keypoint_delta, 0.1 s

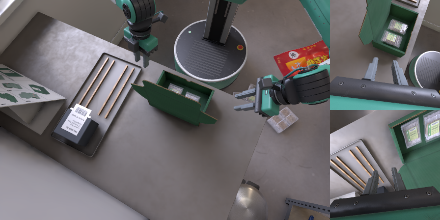R -130 619 398, -14 97 -21, 77 -3 -64, 32. L 203 618 226, -60 79 11, 21 3 98, 33. Base. Camera 1588, -7 95 31, 100 7 0

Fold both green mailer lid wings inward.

R482486474521505534490502509 L462469479555529496545529499 B500500500
